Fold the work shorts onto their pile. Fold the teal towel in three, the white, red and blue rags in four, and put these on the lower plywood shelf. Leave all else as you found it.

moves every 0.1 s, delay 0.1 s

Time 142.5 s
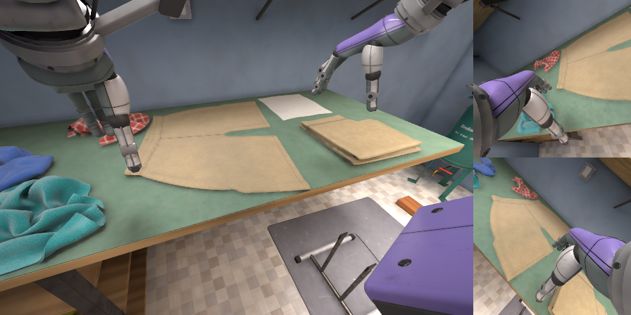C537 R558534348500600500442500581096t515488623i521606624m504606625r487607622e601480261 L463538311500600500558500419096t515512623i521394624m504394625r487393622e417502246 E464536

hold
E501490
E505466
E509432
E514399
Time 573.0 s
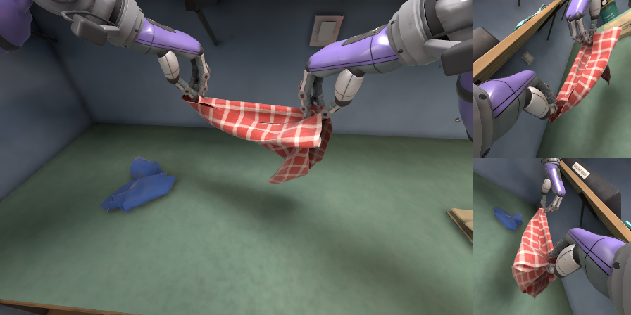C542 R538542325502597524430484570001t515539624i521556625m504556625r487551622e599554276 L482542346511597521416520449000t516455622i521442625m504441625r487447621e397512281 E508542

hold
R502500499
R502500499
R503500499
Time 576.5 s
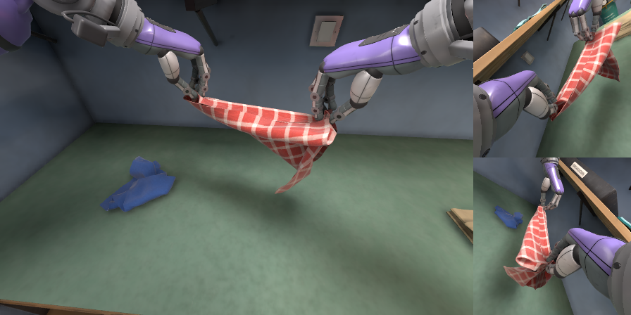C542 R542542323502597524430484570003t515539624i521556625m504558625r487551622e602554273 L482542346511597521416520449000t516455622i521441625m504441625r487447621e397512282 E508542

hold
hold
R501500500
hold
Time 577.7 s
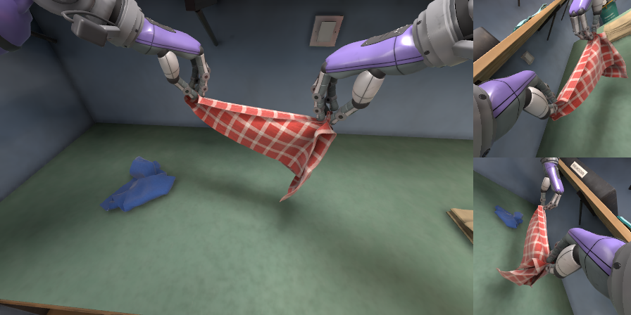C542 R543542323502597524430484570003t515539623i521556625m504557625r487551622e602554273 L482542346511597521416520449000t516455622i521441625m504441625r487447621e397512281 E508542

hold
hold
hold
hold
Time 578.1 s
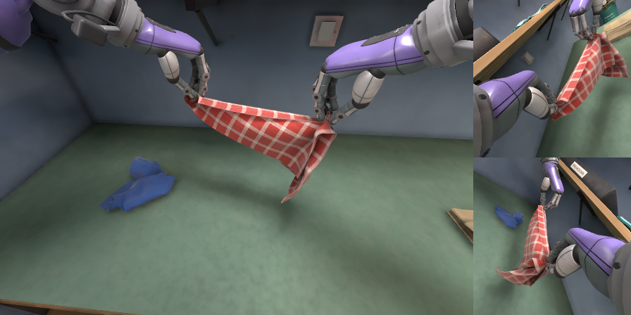C542 R543542323502597524430484570003t515539623i521556625m504557625r487551622e602554273 L482542346511597521416520449000t516455622i521442625m504441625r487447621e397512281 E508542

hold
hold
hold
hold
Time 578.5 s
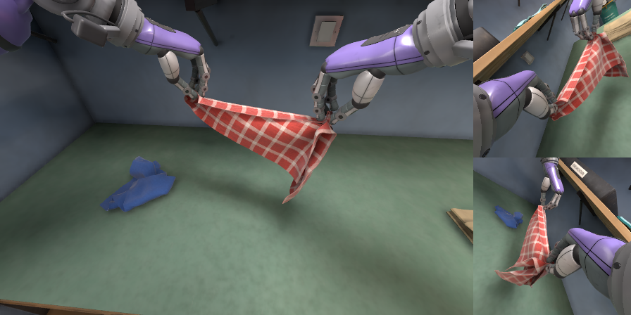C542 R543542323502597524430484570003t515539623i521556625m504557625r487551622e602554273 L482542346511597521416520449000t516455622i521442625m504441625r487447621e397512281 E508542

hold
hold
R501500500
R502500499t500503500i500497499
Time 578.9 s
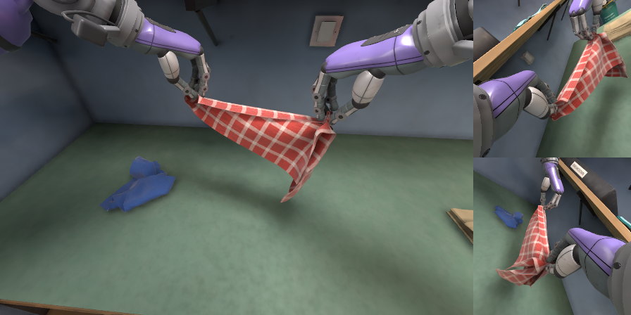C542 R543542323502597524430484570003t515539623i521556625m504557625r487551622e602554273 L482542346511597521416520449000t516455622i521441625m504441625r487447621e397512281 E508542

Rt500502500
R502500499
R503500499i500498499m500499500
hold
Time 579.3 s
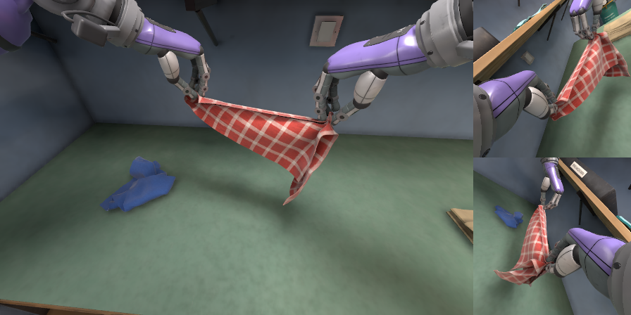C542 R543542323502597524430484570003t515539624i521556625m504557625r487551622e602554272 L482542346511597521416520449000t516455622i521441625m504441625r487447621e397512281 E508542

R502500499
R502500499
R502500499
R502500500
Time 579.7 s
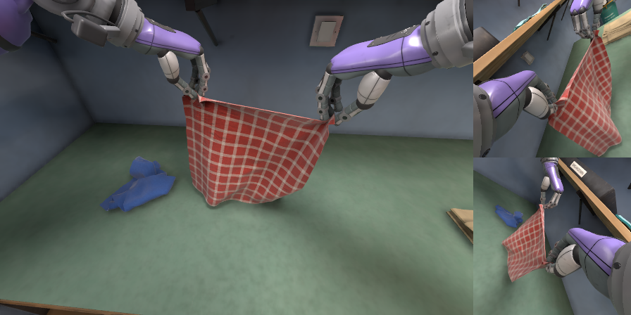C542 R544542322502597524430484570002t515540624i522556625m504556625r487551622e603554271 L482542346511597521416520449000t516455622i521442625m504441625r487447621e397512281 E508542

hold
hold
hold
R500500499
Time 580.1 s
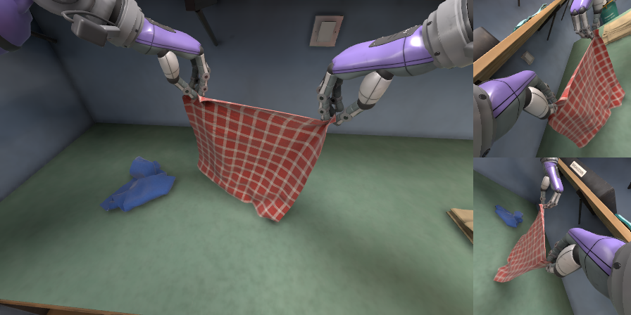C542 R545542322502597524430484570002t515540624i522557625m504556625r487551622e603555271 L482542346511597521416520449000t516455622i521442625m504441625r487447621e397512281 E508542

hold
hold
hold
hold
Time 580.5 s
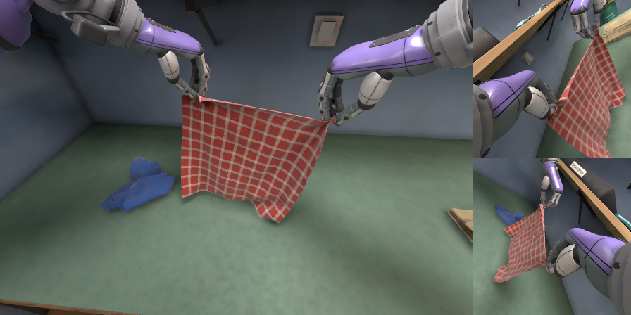C542 R545542322502597524430484570002t515540624i522557625m504556625r487551622e603555271 L482542346511597521416520449000t516455622i521442625m504441625r487447621e397512281 E508542

hold
hold
hold
hold
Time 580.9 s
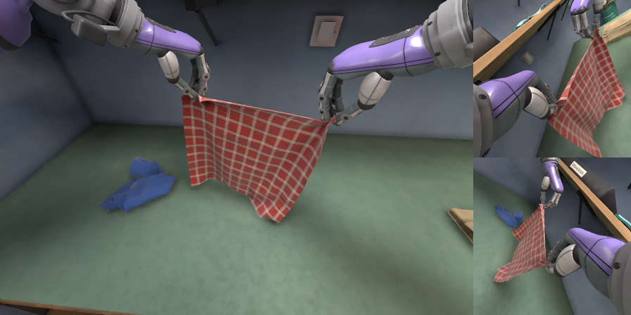C542 R545542322502597524430484570002t515540624i522557625m504556625r487551622e603555271 L482542346511597521416520449000t516455622i521442625m504441625r487447621e397512281 E508542

hold
hold
hold
hold
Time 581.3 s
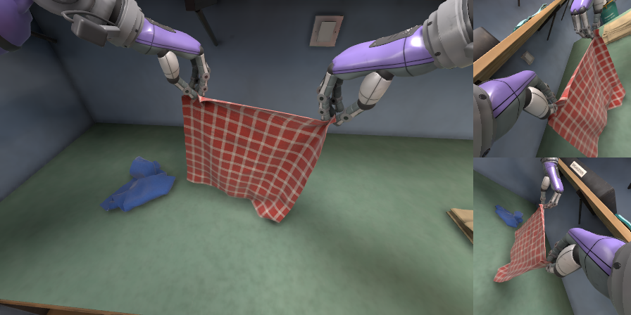C542 R545542322502597524430484570002t515540624i522557625m504556625r487551622e603555271 L482542346511597521416520449000t516455622i521442625m504441625r487447621e397512281 E508542

hold
hold
hold
hold
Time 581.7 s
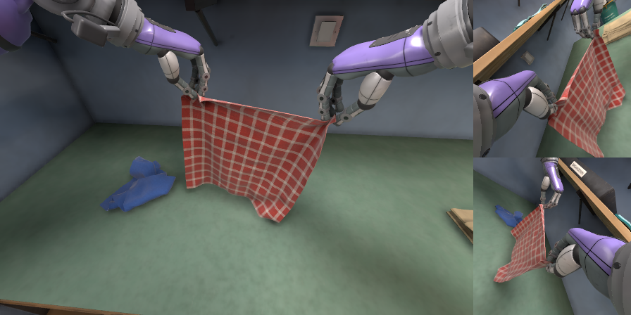C542 R545542322502597524430484570002t515540624i522557625m504556625r487551622e603555271 L482542346511597521416520449000t516455622i521442625m504441625r487447621e397512281 E508542

hold
hold
hold
hold
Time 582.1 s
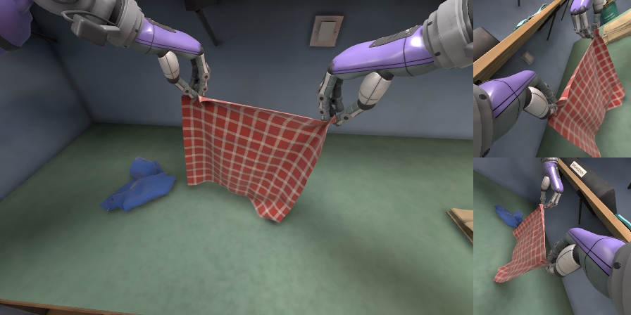C542 R545542322502597524430484570002t515540624i522557625m504556625r487551622e603555271 L482542346511597521416520449000t516455622i521442625m504441625r487447621e397512281 E508542

hold
hold
hold
hold
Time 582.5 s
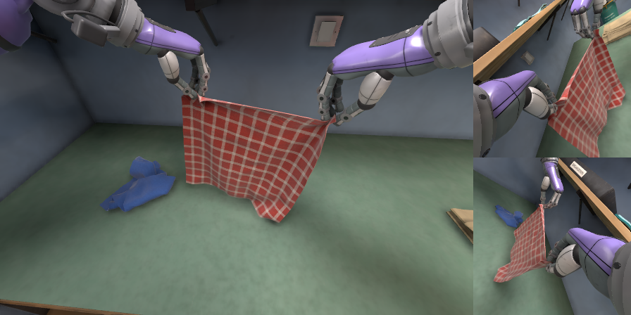C542 R545542322502597524430484570002t515540624i522557625m504556625r487551622e603555271 L482542346511597521416520449000t516455622i521442625m504441625r487447621e397512281 E508542

hold
hold
hold
hold
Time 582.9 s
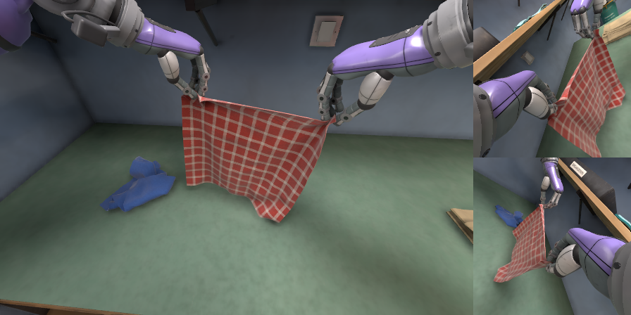C542 R545542322502597524430484570002t515540624i522557625m504556625r487551622e603555271 L482542346511597521416520449000t516455622i521442625m504441625r487447621e397512281 E508542

hold
hold
R500496499 L499497499
R499491498t500505499i499495499m500499500 L499494498t501487494i499512495m500506497
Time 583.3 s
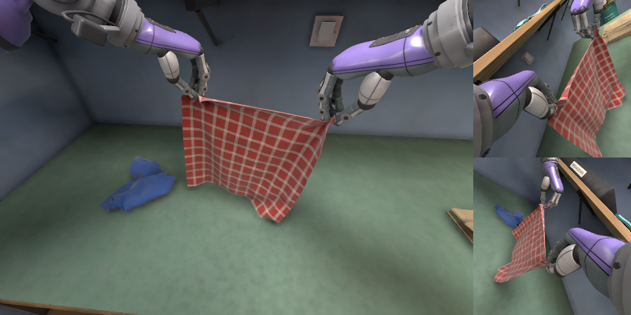C542 R545542322502597524430484570002t515540624i522557625m504556625r487551622e603554271 L482542346511597521416520449000t516455622i521442625m504441625r487447621e397511281 E508542

R499487498t501510497i499492498m500498499 L499492497t501488495i499511496
R499487497t501513495i499490497m500497499e503486502 L500491497t501489496m500505498
R499486497t501513494i499489496m500496498r500499499e507481499 L500490497t501490496i499510497
R499486497t501513495 L500490497
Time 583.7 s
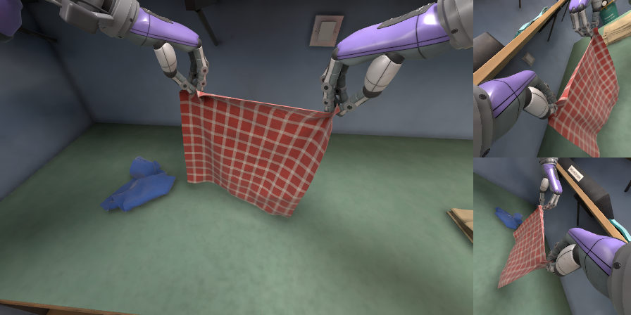C542 R544536321502597524430485570000t516542623i521556626m504555625r487551622e604548272 L482538345511597521416520449000t516455622i521441625m503441625r487447621e397510281 E508542

R499487497r500499500 L499492497
R498490498 L499494497
R499494499
L500498500
